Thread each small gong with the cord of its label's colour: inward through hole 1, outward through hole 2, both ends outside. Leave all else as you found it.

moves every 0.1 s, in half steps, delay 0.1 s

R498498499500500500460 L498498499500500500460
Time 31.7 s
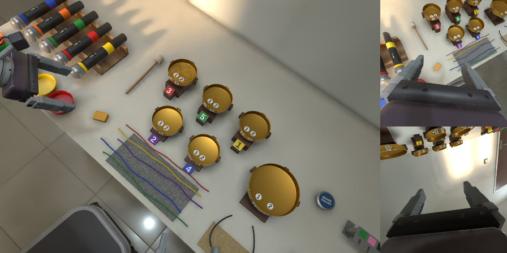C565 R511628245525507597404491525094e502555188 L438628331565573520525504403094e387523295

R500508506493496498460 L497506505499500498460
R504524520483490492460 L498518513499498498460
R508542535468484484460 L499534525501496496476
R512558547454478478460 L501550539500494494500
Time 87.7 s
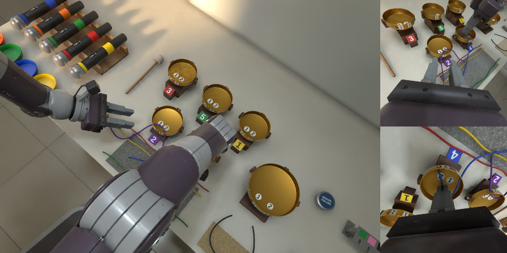C565 R526670308502598519400501506003e488574253 L472656325582556510513500401030e411557305

R502492499494516493500
R500494500493516492500
R498494499
hold
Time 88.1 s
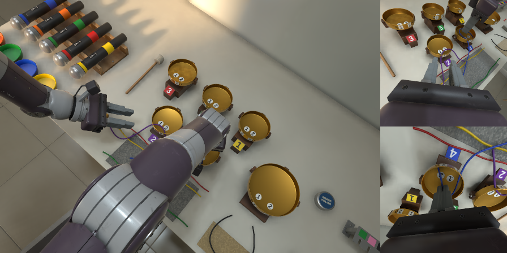C565 R526669309509599514402506517003e486573255 L472656325582556510513500401030e411557305

hold
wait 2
R499498496
R501496496500502500500
hold
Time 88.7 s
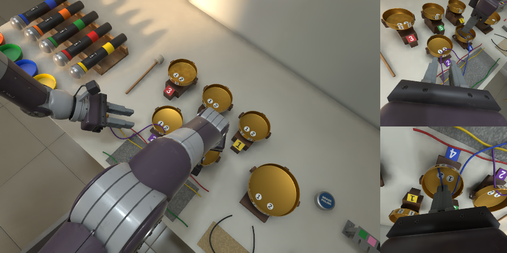C565 R526669308509599513402507517003e485573255 L472656325582556510513500401030e411557305

R499496496500500500500
hold
hold
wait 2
R499496498502500501500
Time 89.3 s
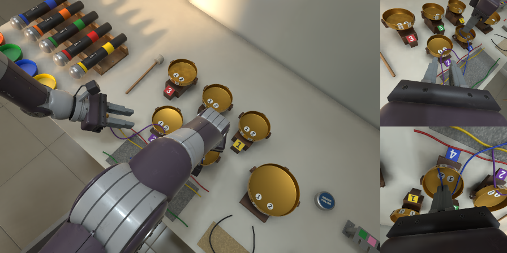C565 R526669308509599513402506518003e485572255 L472656325582556510513500401030e411557305

R499496496
R498496494502500501500
R498496492
R497498490501500502500
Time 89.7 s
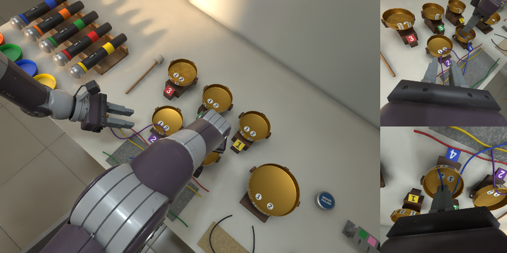C565 R526668307508599515402505518003e486571254 L472656325582556510513500401030e411557305

R497500490
R497502488
R498504486
R498506486
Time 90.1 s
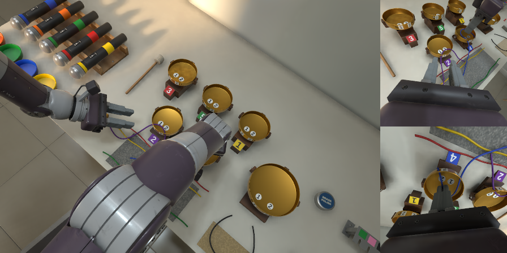C565 R526669306507599515402505518003e486570254 L472656325582556510513500401030e411557305

R497506484
R497506482
R497506482
R497504484
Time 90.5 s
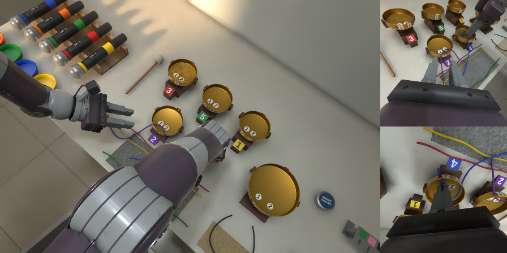C565 R525671303507599515402504518003e487569253 L472656325582556510513500401030e411557305

R496502487
R497502490
hold
hold
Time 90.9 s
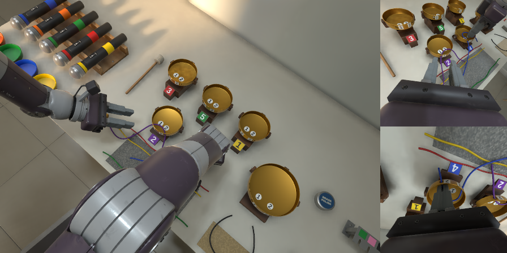C565 R525671300507599515402505518003e487567252 L472656325582556510513500401030e411557305

hold
R497498497500500500511
hold
R499498498
hold
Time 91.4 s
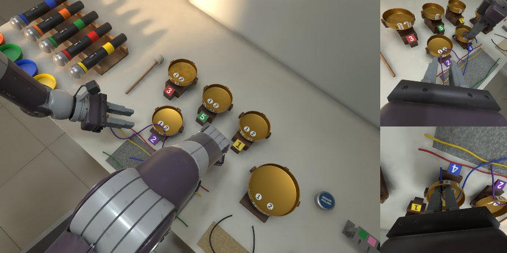C565 R525672300507599515402504518014e488567252 L472656325582556510513500401030e411557305

R499496498
R498490499
R497482497506498500500
R496476495512498499500
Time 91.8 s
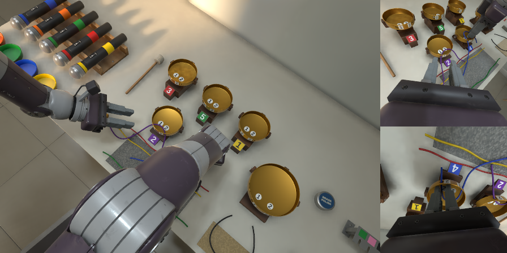C565 R525671300507599515402504518014e487567252 L472656325582556510513500401030e411557305

R497476490518498499500
R497482488527496500500
R496486487534496501500
R499488484531498499500
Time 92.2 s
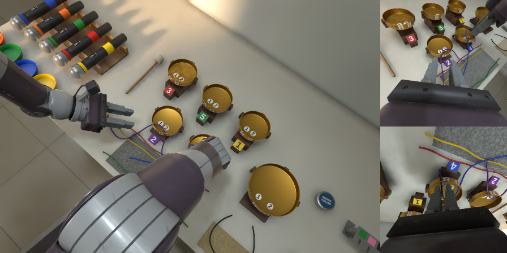C565 R524667299507596529401503516014e489559248 L472656325582556510512500401030e411557305

R499490484529498498500
R498490486529498498500
R499490490526498497500
R500492492520498498500
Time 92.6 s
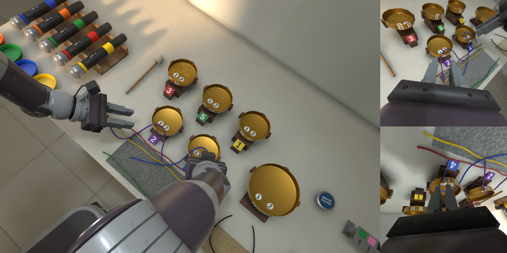C565 R524665296508587549401500515014e491556242 L472656325582556510512500401030e411557305

R500496494510498499500
hold
hold
hold
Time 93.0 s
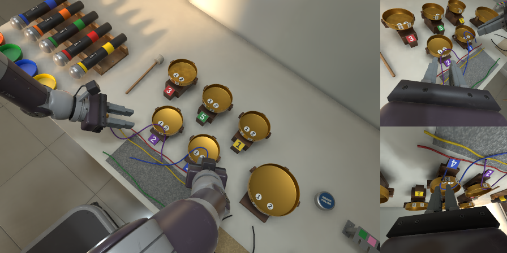C565 R525664295508582557401500514014e492557239 L472656325582556510512500401030e411557305

hold
hold
R496502495500504500500
R493506490500508500500
R489514482502514499500
